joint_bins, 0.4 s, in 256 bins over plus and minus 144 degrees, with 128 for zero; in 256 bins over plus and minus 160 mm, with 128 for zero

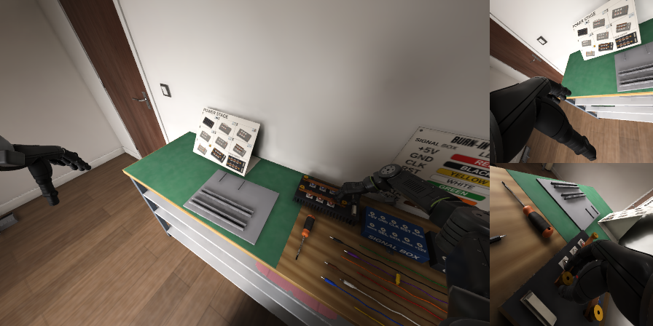R joints 56 62 -72 46 127 -69 -96, 501 -488 81, 0 0 -100, 45 89 0, 24, tips 12 21 104, 20 58 105, 5 58 105, -8 34 55, -18 33 50. L joints 156 85 -130 127 86 -80 42, 425 331 404, 0 0 -100, -100 0 0, 81, tips 13 10 103, 18 -89 104, 3 -90 105, -11 -90 102, -24 -88 86. Torso joints 837. Base. Camera 138 -11 665, 75 -10 -65, -13 -99 0

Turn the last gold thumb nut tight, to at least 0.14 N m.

128 128 128 128 128 128 128 42 129 133 129 128 123 128 128 123 128 128 128 128 128 128 128 128 128 128 128 128 128 128 255 128 128 128 128 128 128 128 128 128 128 128 128 128 128 128 128 128 128 128
